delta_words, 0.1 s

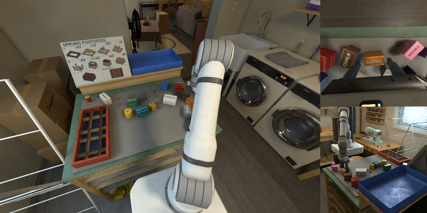R 228 629 669, 0 100 0, 39 0 -92, 79. Base. Camera 715, 0 73 68, 100 0 0

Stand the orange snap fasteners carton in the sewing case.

R down 15 near 1 B500500500
